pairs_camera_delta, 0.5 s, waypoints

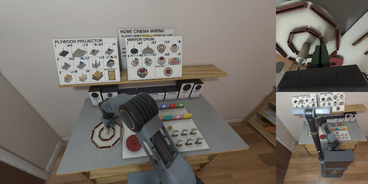R -185 226 729, 1 78 63, 63 -50 60, 3. Base. Head -6 39. Camera 740, 0 -78 -63

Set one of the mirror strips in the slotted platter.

position x=+1 y=+1 z=+1 rotation rx=+0.3 ry=-0.4 rz=+0.4 grip=+14 | base forward=+0 left=+0 turn_left=+0.0
